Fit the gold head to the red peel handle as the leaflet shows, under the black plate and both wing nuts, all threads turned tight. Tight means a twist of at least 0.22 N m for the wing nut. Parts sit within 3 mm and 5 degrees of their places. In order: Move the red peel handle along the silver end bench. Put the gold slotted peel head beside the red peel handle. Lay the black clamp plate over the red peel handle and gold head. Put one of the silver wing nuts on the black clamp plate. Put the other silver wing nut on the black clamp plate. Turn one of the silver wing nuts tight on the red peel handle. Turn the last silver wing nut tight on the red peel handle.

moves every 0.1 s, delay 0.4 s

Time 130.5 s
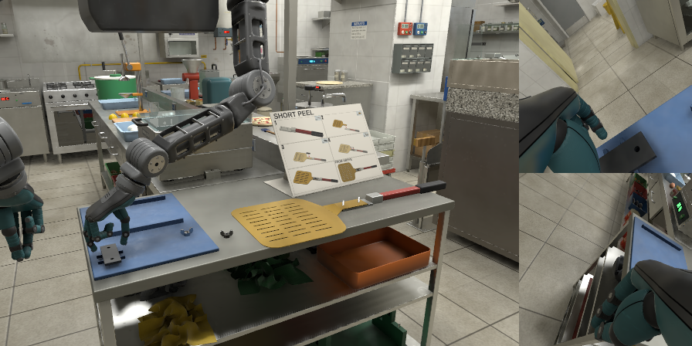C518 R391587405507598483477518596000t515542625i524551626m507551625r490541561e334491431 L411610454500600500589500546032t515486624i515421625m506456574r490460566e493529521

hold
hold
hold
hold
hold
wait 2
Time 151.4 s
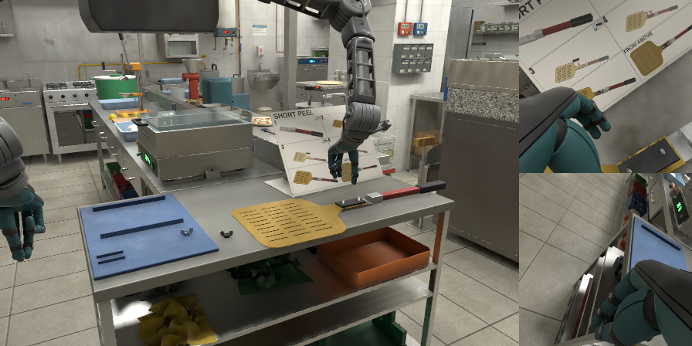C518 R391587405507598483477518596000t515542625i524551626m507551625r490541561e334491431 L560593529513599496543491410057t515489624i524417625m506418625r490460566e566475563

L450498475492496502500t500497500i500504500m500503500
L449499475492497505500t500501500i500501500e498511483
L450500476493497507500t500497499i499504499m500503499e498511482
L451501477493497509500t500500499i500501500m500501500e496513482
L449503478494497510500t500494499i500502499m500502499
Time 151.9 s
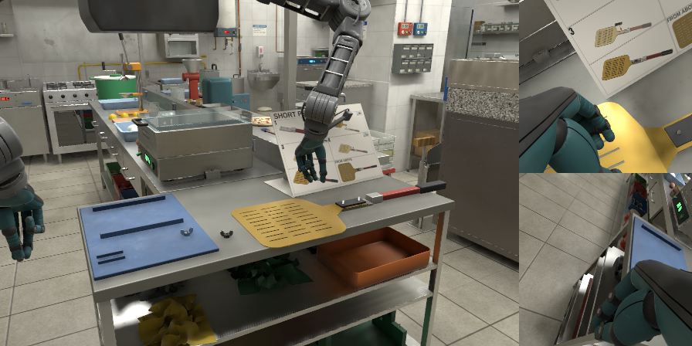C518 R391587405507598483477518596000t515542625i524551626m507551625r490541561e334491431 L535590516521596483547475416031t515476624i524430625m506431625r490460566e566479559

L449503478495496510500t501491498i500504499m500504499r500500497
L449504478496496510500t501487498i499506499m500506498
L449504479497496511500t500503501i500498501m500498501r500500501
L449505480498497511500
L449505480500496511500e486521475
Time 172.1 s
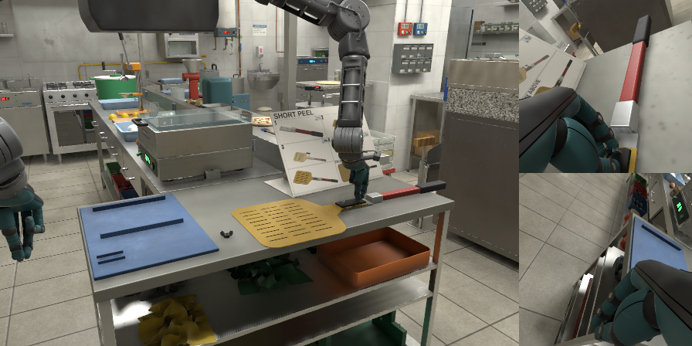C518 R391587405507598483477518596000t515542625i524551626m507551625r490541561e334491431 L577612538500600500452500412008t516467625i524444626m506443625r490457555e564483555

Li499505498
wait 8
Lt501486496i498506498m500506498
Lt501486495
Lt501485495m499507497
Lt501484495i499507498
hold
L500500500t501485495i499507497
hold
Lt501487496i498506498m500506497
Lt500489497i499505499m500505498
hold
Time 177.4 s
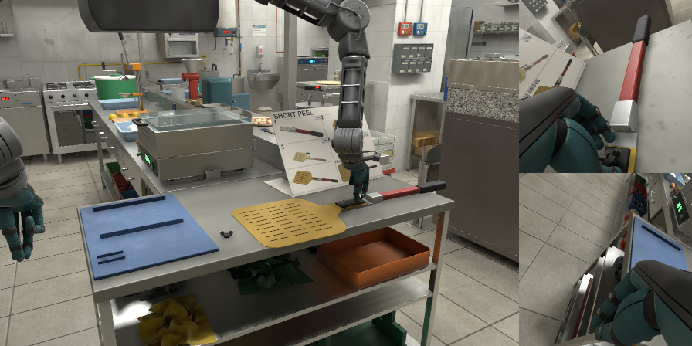C518 R391587405507598483477518596000t515542625i524551626m507551625r490541561e334491431 L577610538500600500452500412029t515475624i524432626m506431625r490460565e565481557

L454485474494498484500
L449491471493498487500
L447494471492499492500e494520472
L447497471492499497500e493519472
L448499471492498501500
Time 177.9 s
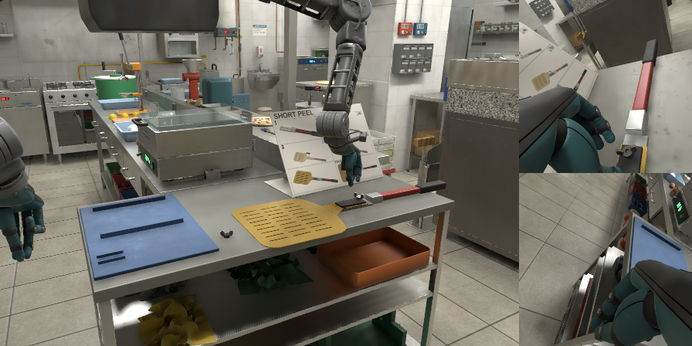C518 R391587405507598483477518596000t515542625i524551626m507551625r490541561e334491431 L566596531518598496453505412029t515475624i524432626m506431625r490460566e566479558

L448500472493498504500m501501500
L448501473493498506500
L448502473493498508500
L449503473493498509500
L449504473494497509500
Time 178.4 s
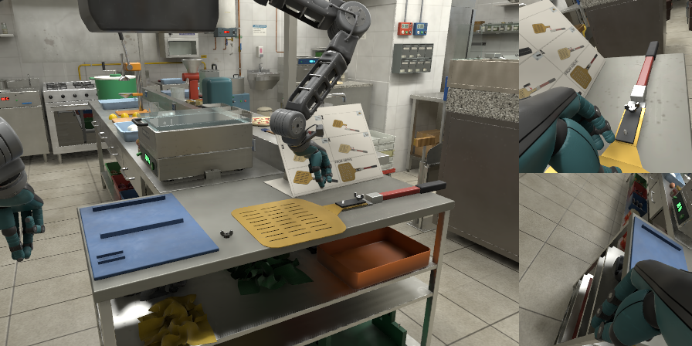C518 R391587405507598483477518596000t515542625i524551626m507551625r490541561e334491431 L540593516526595484457496410029t515475624i524432626m506431625r490460566e562489545

L449505474496497510500
L448506474498497511500e482517474
L448507474502497511500
L449509472506496510500
L450511473512495508500
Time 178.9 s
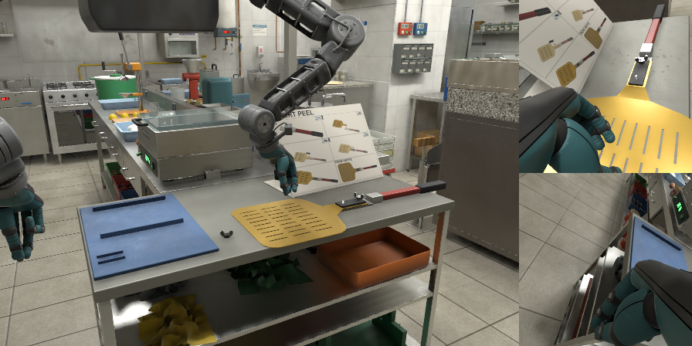C518 R391587405507598483477518596000t515542625i524551626m507551625r490541561e334491431 L514595503514596474462481409028t515475624i524432626m507432625r490460566e555499534

L452513475516495505500
L459515479516496502500
L471516485512497500500
L485513492507498499500
L495507497
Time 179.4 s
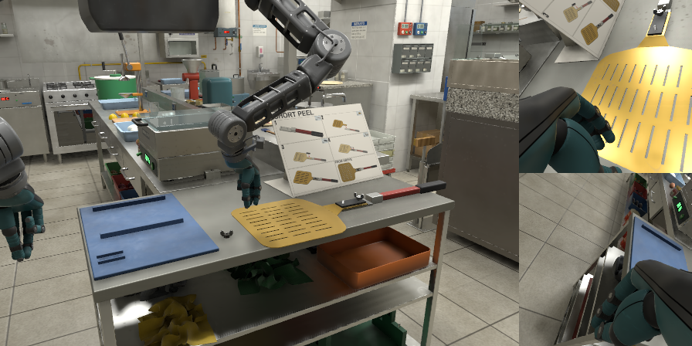C518 R391587405507598483477518596000t515542625i524551626m507551625r490541561e334491431 L487599490500599485472485405028t515475624i524432626m507432625r490460566e539509517

L499502500
hold
hold
hold
hold
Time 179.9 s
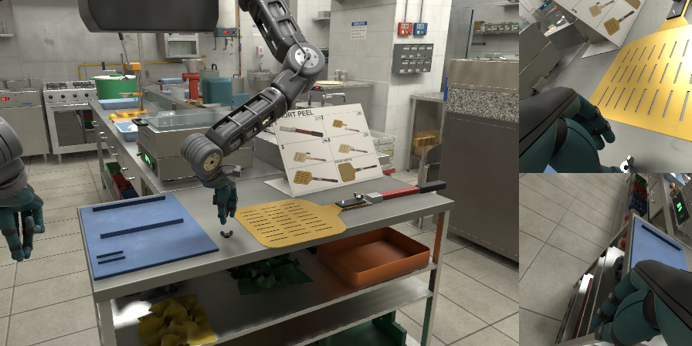C518 R391587405507598483477518596000t515542625i524551626m507551625r490541561e334491431 L476605485500600500476500403028t515475624i524432626m507432625r490460566e526514510

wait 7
L500511499500501500500
L500521499
L499527499500501500500
L500525499500501500500
L500518499
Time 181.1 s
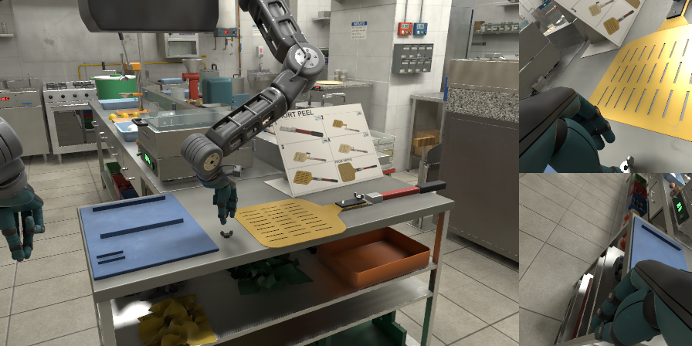C518 R391587405507598483477518596000t515542625i524551626m507551625r490541561e334491431 L476605485500600500476500403028t515475624i524432626m507432625r490460566e526514510

L500509500
L500503500
hold
hold
hold
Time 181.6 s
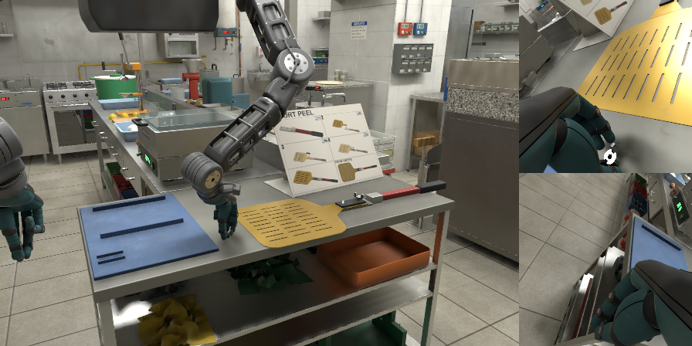C518 R391587405507598483477518596000t515542625i524551626m507551625r490541561e334491431 L476616485500600500474500403028t515475624i524432626m507432625r490460566e520517509

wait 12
Lt500495500i500506500m500505500
L500500501
Li500506500m500505500
Lt500495500i500506500m500505500
Lt500496500i500506500m500505500
Lt500495500i500507500m500505500
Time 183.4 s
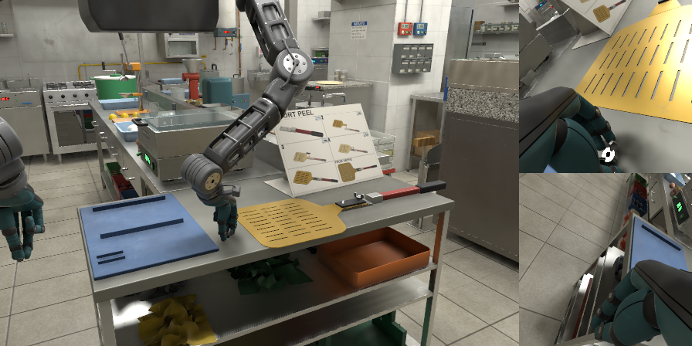C518 R391587405507598483477518596000t515542625i524551626m507551625r490541561e334491431 L476616485500600500474499403025t515474625i524434626m507434625r490460566e520517510

Lt500495500i500507500m500505500
Lt500499500i500502499m500505500
Lt500497499i499504499m499501500
Lt500491497i498506498m499502498
Lt501485495i498508497m499504497r500500497
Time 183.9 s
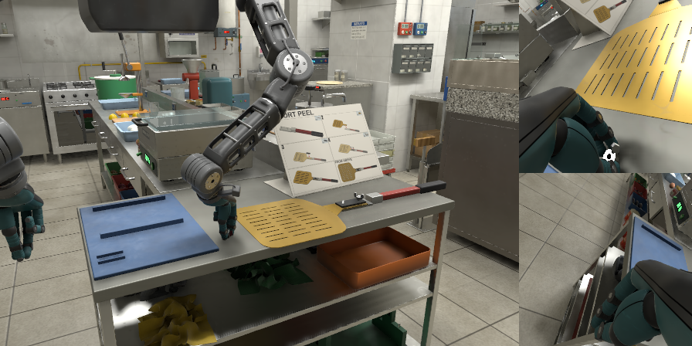C518 R391587405507598483477518596000t515542625i524551626m507551625r490541561e334491431 L476616485500600500474500403011t515468625i524443627m507442626r490460566e520517510

Lt502483494i498510496m500506496
Lt503484495m500507497r500500497
Lr500500497
Lt503487497i498509497m499505498
Lt502489497i498508497r500500497
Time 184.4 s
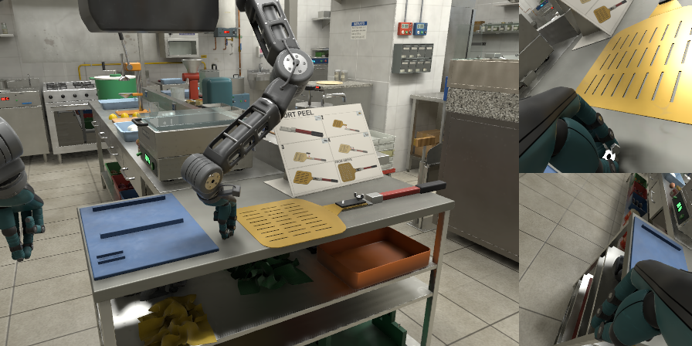C518 R391587405507598483477518596000t515542625i524551626m507551625r490541561e334491431 L476616485500600500474500403008t514466624i524444626m506443625r490460563e520517510

Lm500504498r500499497
Lm500505498
Lt503489497m500504498r500499498
R504499506499503499500 L500496500
R513498518497508497500 L500488500r500499498
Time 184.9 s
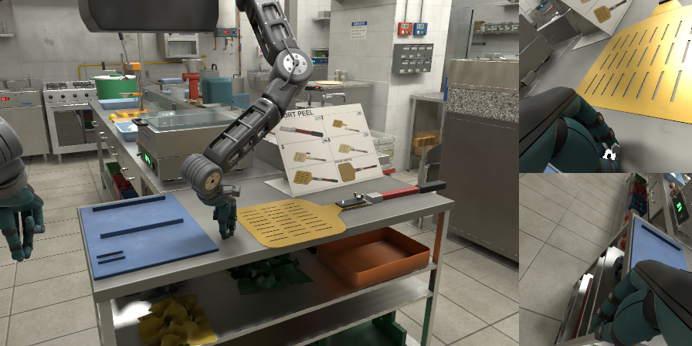C518 R391587405507598483477518596000t515542625i524551626m507551625r490541561e334491431 L476616485500600500474500403008t514467624i525444626m506443625r490460559e520517510

R523497532496514495500 L503479500499498500500
R533496543495519492500 L510472500496494501500
R539496550496522489500 L519471501492488502500
R543497554498522487500 L526476503488483503500
R545499555502522486500 L530482504486479504500t503486496i497509497m500505498r500499500
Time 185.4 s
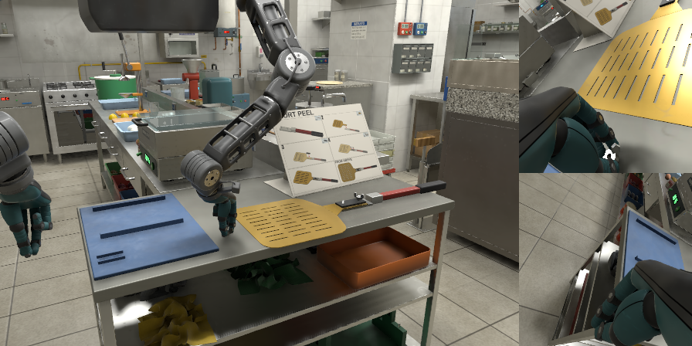C518 R396586412508597479487522597000t515542625i524551626m507551625r490541561e331490433 L476612485500600499475499403008t515467625i525444626m506443625r490458556e523516510

R546500554506521485500 L533486505486477504500
R547501552509520485500 L536489506487476503500
R547502551512519486500 L536492508489475503500
R548504551513518488500 L538493509492474503500
R548505550514517490500 L539494510495474503500
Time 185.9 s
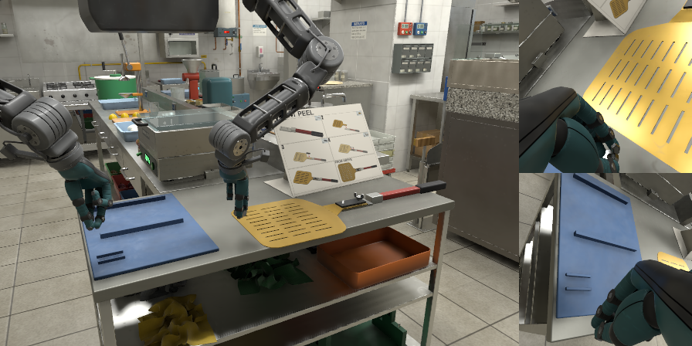C518 R418585437519594473529521593000t515542625i524551626m507551625r490541561e328492440 L489601485498598479505479402008t515467625i524444626m506443625r490457556e544508525

R549506549514516492500 L540495511497474502500
R549507548514516494500 L541496513498473503500
R550508548514516495500 L541497515499473503500i498510496
R551510547513515496500 L542498517500473503500
R551511546512514496500e533534547 L541499519500473502500
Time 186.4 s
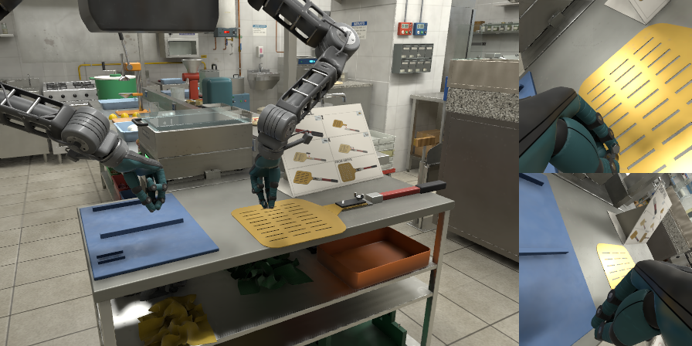C518 R443587463530594486559493581000t515542625i524551626m507551625r490541561e334508451 L509597489506594468547469418008t515467625i524444626m506444625r490457556e556499547

R551512546511514497500 L542500521500473502500
R551514546510514498500 L542501525500473502500
R551517544508513497500 L543502526500473503500
R551519543508512495500 L542503529501474503500
R550522542507511494500 L540505530503475505500t502485495
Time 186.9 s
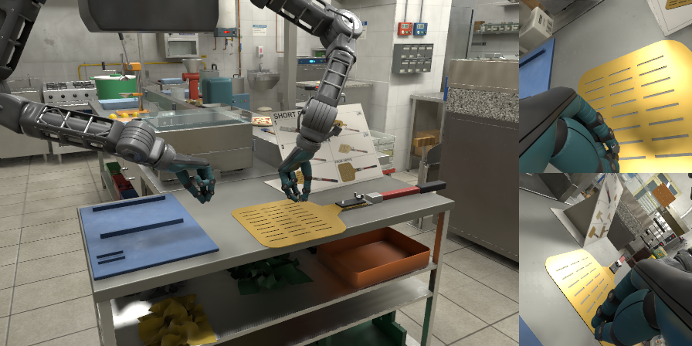C518 R468592487535594499576473559000t515542625i524551626m507551625r490541561e350526472 L531596498517595473581471449008t515467625i524444626m506444625r490457556e561489563

R547523538506510493500 L538506530505477507500t502484495i498511496
R540523533505508492500 L535507529507480509500
R531522524504506492500 L531508528507482511500
R522522516502504494500 L527511526507485513500t503487496i497509497
R514522509501503496500e544497465 L522513523507488512500t503489497i497508497m500504498
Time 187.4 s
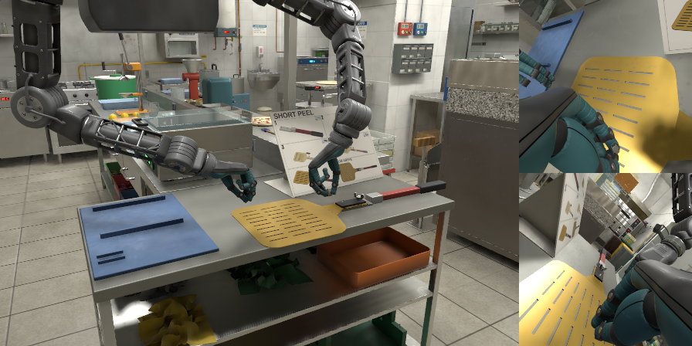C518 R494602509542590504583459537000t515543625i524551626m507551625r490541561e373533490 L551598513519597485597479489008t515467624i524444626m506443625r490457556e562481574

R509521506501502497500e539494475 L515514517505492509500
R505517501500501498500 L507512509502496505500
R502509501
L500502501501500500500
hold
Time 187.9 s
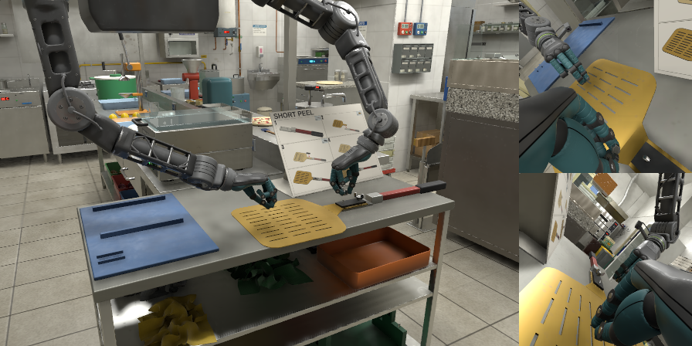C518 R506612518552586504581450529000t515543625i524551626m507551625r490541561e394533476 L564604526502600499599498512008t515467625i525445626m507443625r490457556e560485572

hold
hold
hold
hold
hold
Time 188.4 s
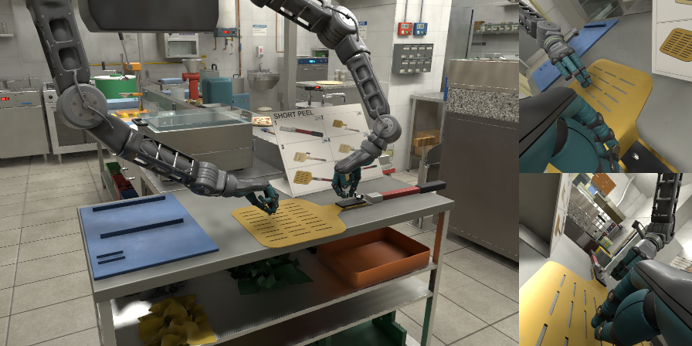C518 R507615518552585504581449529000t515543625i524551626m507551625r490541561e398532475 L564605527500600500599500513008t515467625i525445626m507443625r490457556e560487571

Lt504488497
hold
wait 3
Lt503487496
Li497509497
hold
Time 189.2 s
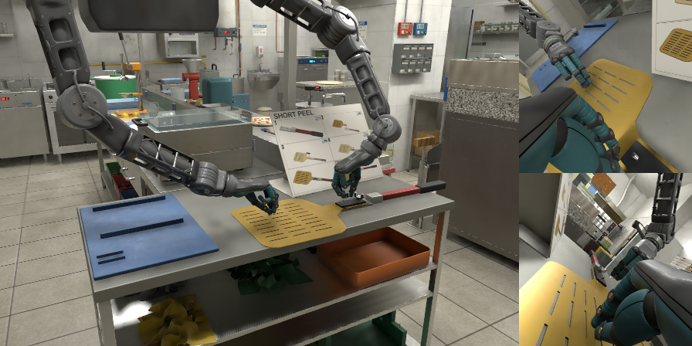C518 R506615518552585504581449529000t515543625i524551626m507551625r490541561e398532475 L564605527500600500599500513008t516467625i525444626m507444625r490457556e560487571

Lt503486496
Lt502487496i498510496
hold
Lt502486496i498511496
hold
Lt503485495
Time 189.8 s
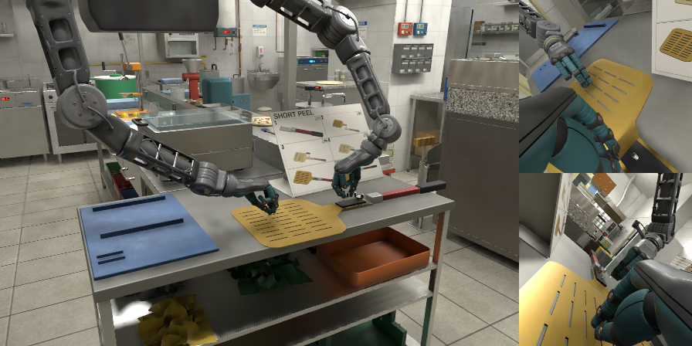C518 R506615518552585504581449529000t515542625i524551626m507551625r490541561e398532475 L564605527500600500599500513008t516467625i524444626m507444625r490457556e560487571

hold
hold
hold
hold
L499503508
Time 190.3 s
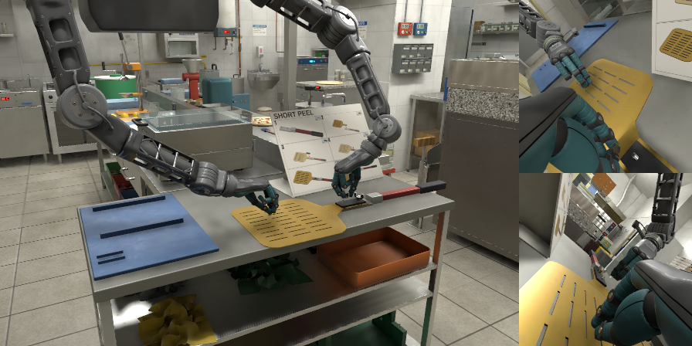C518 R507615518552585504581449529000t515543625i524551626m507551625r490541561e398532475 L564605527500600500599500513008t515467625i524444626m507443625r490457556e560487571

L498506514
L498509515
L499510509
L499507504
L499503502
hold
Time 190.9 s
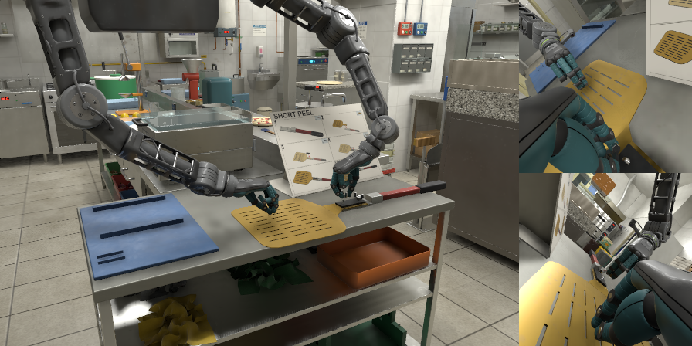C518 R506615518552585504581449529000t515542625i524551626m507551625r490541561e398532475 L564607531500600501599500513008t515466624i524444626m507443625r490457556e559487572

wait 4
L501501499
L501502499
L500503500
L500503500
L499503500
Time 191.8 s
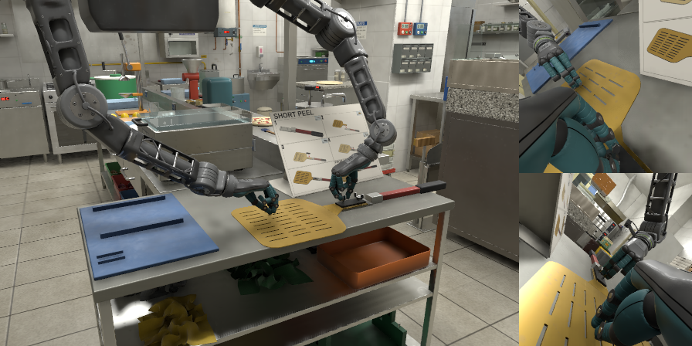C518 R507615518552585504581449529000t515542625i524551626m507551625r490541561e398532475 L563609532500600501599500513008t515466624i524444626m507443625r490457556e558489572

L499503499
L500503500
L500503500
L500502500
L500502500i497512496
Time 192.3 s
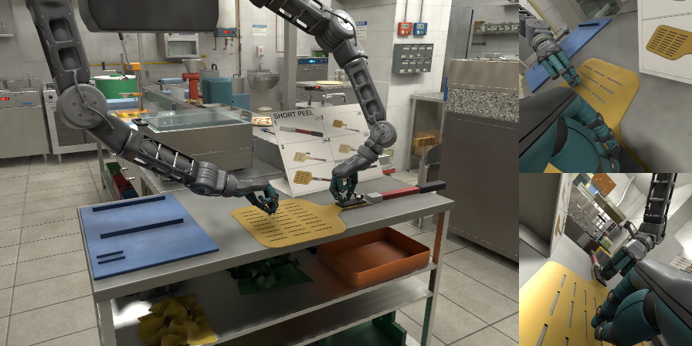C518 R507615518552585504581449529000t515543625i524551626m507551625r490541561e398532475 L563611532500600501599500513008t515466624i525444626m507443625r490457556e558490571

L500500500t502485495i497512495
hold
hold
hold
hold
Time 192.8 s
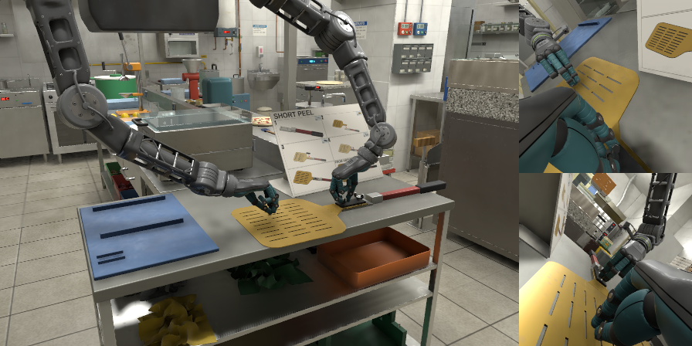C518 R507615518552585504581449529000t515543625i524551626m507551625r490541561e398532475 L564612532500600501599500513008t515467625i525444626m507443625r490457556e558491571

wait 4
Lt502490497i498507497m500502499
Lt500498500i500501500m500501500
Lt500502500i500498500m500498500
Lt500504500i500496500m500496500
Lt500507499i501490499m500492499r500501502
Lt500509499i499485499m500489500r500501505
Lt500505500i499491500m500492501r500501505
Lt500501500m500496501r500501506
Li499501500r500501505
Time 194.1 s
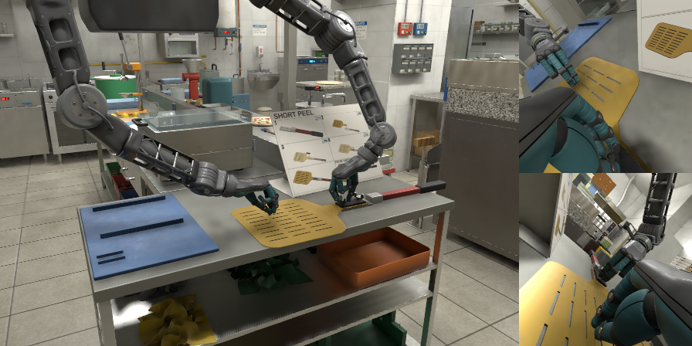C518 R506615518552585504581449529000t515543625i524551626m507551625r490541561e398532475 L564612532500600501599500513016t515471624i525440626m507439625r490457556e558490571

Lr500501504
L499498500i500501500
L499494500
L500490500
L501486500
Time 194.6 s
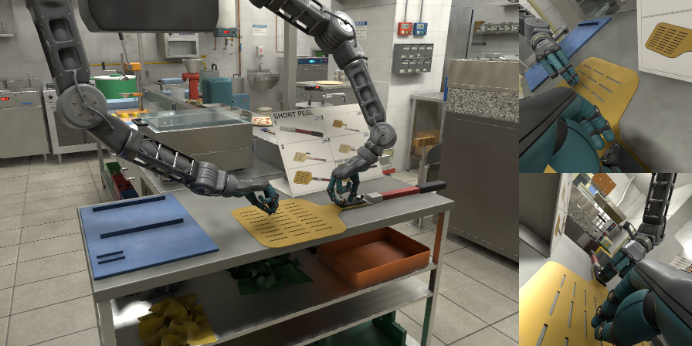C518 R507615518552585504581449529000t515543625i524551626m507551625r490541561e398532475 L564612532500600501599500513029t515475624i523431626m507431625r490459565e558490571

L501485500r500500501
L500487500
L500491500
hold
L500499500
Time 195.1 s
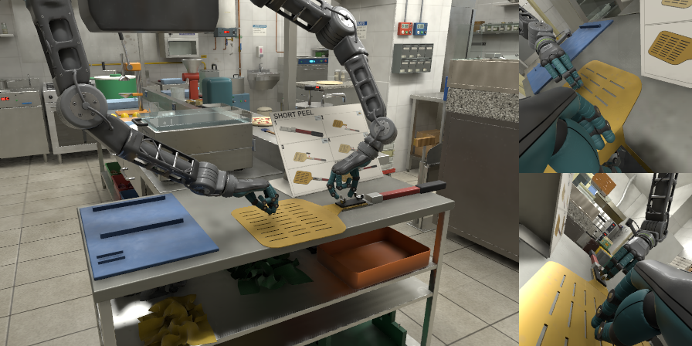C518 R507615518552585504581449529000t515543625i524551626m507551625r490541561e398532475 L564606532500600500599500513029t515475624i524431626m507431625r490459566e559486573

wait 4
Lt500506501i499493501m499506497
Lt500518502i497480502m498518483
Lt500530501i495470500m499523466
Lt500531498i495471497m501519459
Li494482496m501506471
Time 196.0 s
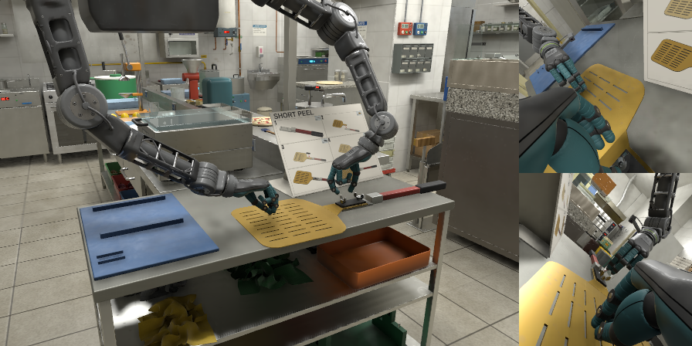C518 R507615518552585504581449529000t515542625i524551626m507551625r490541561e398532475 L564604532500600500599500513029t515475624i524431626m507431625r490459566e560484574

Lm501502486
Lm500501494
Lm500500495
hold
Lt500497501i499506502
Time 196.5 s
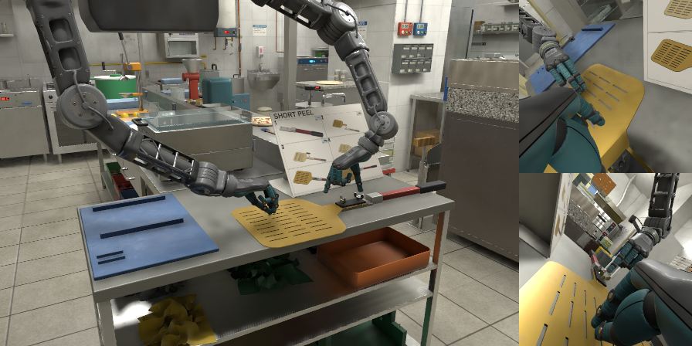C518 R507615518552585504581449529000t515543625i524551626m507551625r490541561e398532475 L563604532500600500599500513069t515510624i517395624m506456580r490459566e560484574

R500502500 L500499500499501500500t500489501i500517502
R500504500 L500499500499504500500
R500506500 L500498500500509500500t500488500i500511500
R500506500 L500497500500513500500t500489500i500509499
L500497500500516500500t500488500i500510500
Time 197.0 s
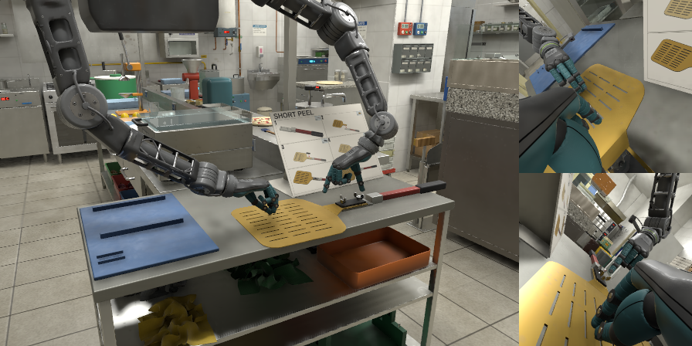C518 R507615518552585504581449529000t515543625i524551626m507551625r490541561e398532475 L563604532500600500599500513069t515510624i515397625m506456574r490459566e560484575

R499504499t501505498i499496498m499496499 L501499500500517500500t500487500i500511500
Rt501509497i498494498m499494498r500500499 L500501499500517501500t500489500i500512500
Rt501509496i498494497m499494497r500500497 L500503500500516501500t500490500i500512500
L500504501500516500500t500491500i500512500
Rt501507497i499494498m500495498r500501497 L501504501500517500500t500491500i500506500
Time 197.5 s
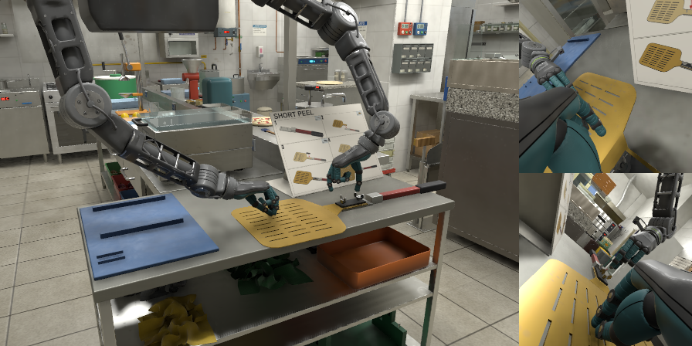C518 R507616518553585504581449529000t515544624i524551626m507552625r490541561e400532475 L564603532500600500600500493039t515491624i515419626m506456574r490459566e560485572

R500502500t501508497i499494498m500495498 L500504500500514500500t500490500i500505500
Rm499495498r500501498 L500503499501509500500t500497499i500506498r500500499
Rt501507497r500501498 L500502500501504499500t500499500i500502500r500501500
Lt500498499i500503499
Ri499495498m500496498 Lt501492499i501506499m500500498r500500498
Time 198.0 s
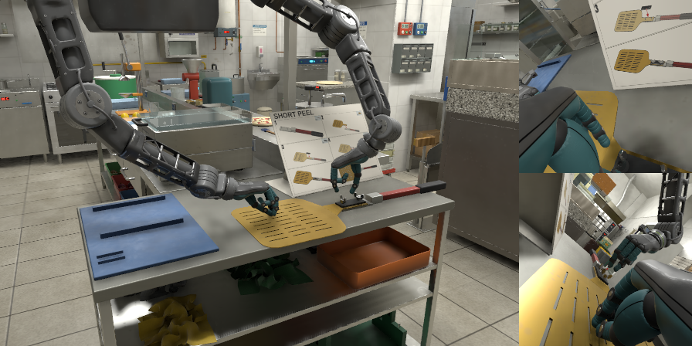C518 R507617518552585504581449529000t515545623i524551626m506552625r490542558e400532475 L564605532499600499593500464016t515476625i515434626m506456574r490459566e560488568

Lt501500500i499500500m500501500r500499500
Rt501507497 Lt500496499i500503499m500500499r500500499
Lt499502501i499495501m500500501r500500501
hold
hold
